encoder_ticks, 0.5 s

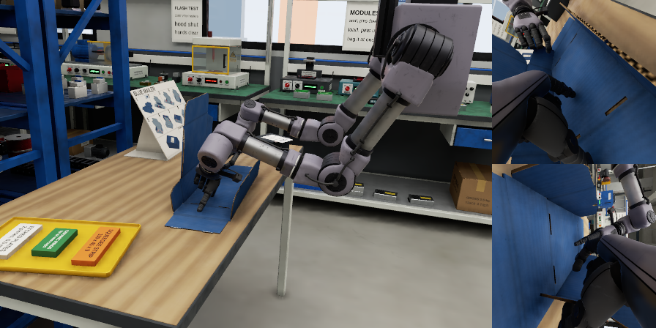R joints 25 8 80 67 -86 -125, 593 -148 40, 61 41 -68, -45 88 12, 29, tips 15 16 108, 24 76 110, 5 44 75, -11 40 66, -27 38 59. L joints 20 -9 89 29 -87 -86, 561 105 14, 33 -1 -94, -8 100 -4, 72, tips 14 13 123, 26 -106 124, 5 -43 75, -11 -40 66, -27 -37 59. Torso joints 444. Base. Camera 215 1202 498, 19 -93 -30, -98 -21 4
2332,2142,2959,2815,1065,621,29,15,16,108,24,76,110,5,44,75,-11,40,66,-27,38,59,2280,1945,3062,2373,1057,1072,72,14,13,123,26,-106,124,5,-43,75,-11,-40,66,-27,-37,59,444,0,0,2048

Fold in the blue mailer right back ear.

2261,2091,3060,2813,1134,844,29,16,17,108,24,76,110,5,44,75,-11,40,67,-27,37,59,2276,1943,3047,2366,1069,1062,70,17,12,124,26,-104,125,5,-43,75,-11,-40,66,-27,-37,59,443,0,0,2048
